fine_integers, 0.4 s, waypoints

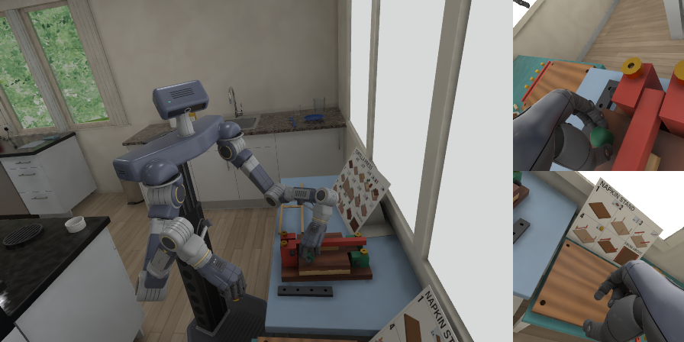R 414 -359 242, 0 0 -100, 99 17 0, 18, tips 15 24 125, 16 69 125, 7 44 74, -10 40 66, -22 39 59. L 506 7 93, 0 1 -100, 23 97 1, 20, tips 16 -30 124, 24 -64 126, 6 -66 125, -9 -40 59, -21 -39 53. Base. Camera 820 -789 887, -48 76 -43, 87 47 -13
41422,-35911,24214,20204,24035,-39,1782,1498,2362,12481,1558,6913,12542,655,4375,7379,-985,4001,6572,-2160,3910,5902,50626,702,9285,-3636,-31189,-105,2027,1591,-2978,12414,2417,-6393,12557,587,-6617,12465,-928,-3965,5902,-2082,-3914,5342,0,0,0

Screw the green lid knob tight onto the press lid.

41439,-35962,24195,20201,24036,-39,1768,1518,2285,12478,1553,6898,12538,653,4389,7386,-990,3995,6571,-2139,3911,5904,50775,561,9434,-11293,-29277,39,2713,1567,-2571,12461,2449,-6782,12593,583,-7053,12484,-928,-3965,6102,-2082,-3914,5442,9,-16,2
